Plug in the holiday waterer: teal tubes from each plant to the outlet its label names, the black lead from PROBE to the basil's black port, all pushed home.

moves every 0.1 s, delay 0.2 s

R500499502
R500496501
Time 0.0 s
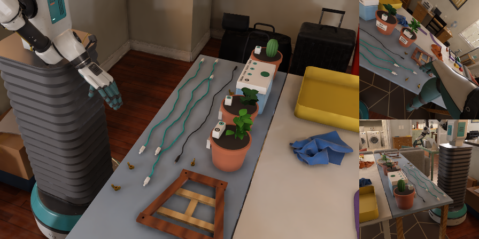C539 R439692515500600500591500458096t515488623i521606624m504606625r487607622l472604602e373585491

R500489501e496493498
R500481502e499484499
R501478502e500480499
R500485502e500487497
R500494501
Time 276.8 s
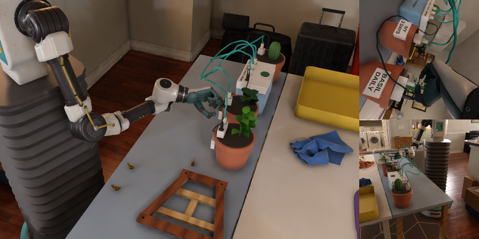C539 R541712521571535439567491574010t518529606i518564608m506544575r490540566l478539560e434699482

R492503501t499489501i499512500
R481503500t498486502i499513500
R470503499i499511500
R464502498t499495500i499504500
R461501497
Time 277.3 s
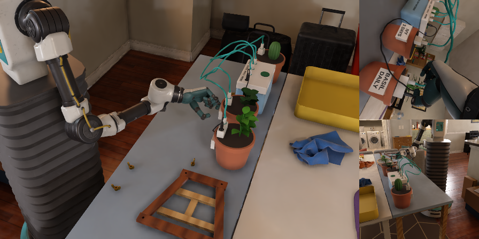C539 R533712521572535440567490574028t516517608i517577608m506544575r490540566l478539560e428700480

R461500496t500500499
R462499496
R463498495
R468497495
R473498495
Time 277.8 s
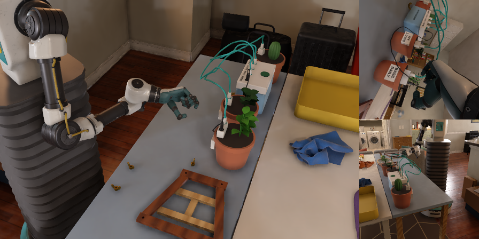C539 R512711519572535440567490574030t516516607i516577608m506544575r490540566l478539560e410700475

R481499497
R487500497
R494501499
hold
hold
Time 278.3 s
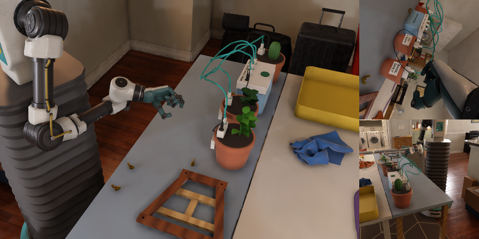C539 R502709518572535439567491574030t516516607i516577608m506544575r490540566l478539560e401698473

hold
hold
hold
hold
hold
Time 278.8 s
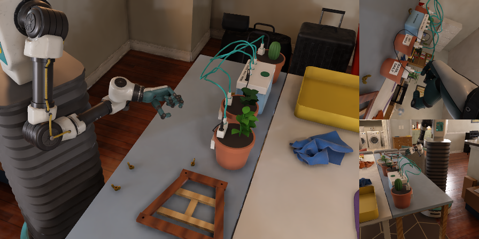C539 R502709518571535439567491574030t516516607i516577608m506544575r490540566l478539560e400698473

hold
hold
hold
hold
hold
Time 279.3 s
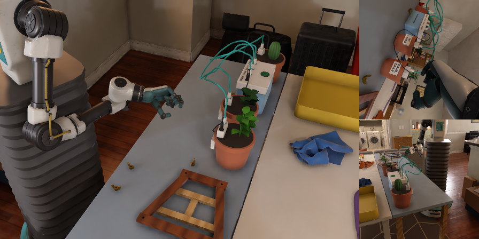C539 R502709518571535439567491574030t516516607i516577608m506544575r490540566l478539560e400698473

done
